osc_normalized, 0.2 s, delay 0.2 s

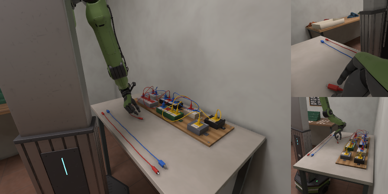R 163 -358 842, -35 -57 -74, -86 51 0, 12, tips 15 28 125, 15 66 126, 6 44 74, -10 40 66. Base. Camera -649 -234 1258, 91 -20 -36, -23 -97 -2

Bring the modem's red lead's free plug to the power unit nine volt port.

[-0.071, -0.016, -0.029, -0.006, -0.001, 0.007, 0.73, 0.000, 0.000, 0.000, 0.000, 0.000, 0.000, 0.000, 0.000, 0.000, 0.000, 0.000, 0.000, 0.000, 0.000, 0.000]
